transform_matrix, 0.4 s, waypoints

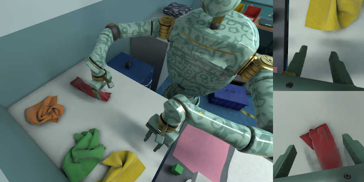R 577 -268 842, -1 0 -100, 97 23 -1, 89. L 606 102 872, 42 -2 -91, -2 -100 1, 43. Base. Camera 761 140 1405, -45 -41 -79, -71 71 4
right matrix: -0.234 0.972 -0.008 0.577 0.972 0.234 -0.003 -0.268 -0.001 -0.008 -1.000 0.842; gripper: 0.089
left matrix: 0.906 -0.020 0.423 0.606 -0.015 -1.000 -0.016 0.102 0.423 0.008 -0.906 0.872; gripper: 0.043
base: 0.000 0.000 0.000

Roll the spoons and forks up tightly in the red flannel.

right matrix: -0.238 0.971 -0.010 0.583 0.971 0.238 -0.005 -0.262 -0.002 -0.011 -1.000 0.802; gripper: 0.083
left matrix: 0.907 -0.023 0.420 0.606 -0.021 -1.000 -0.011 0.102 0.420 0.001 -0.908 0.872
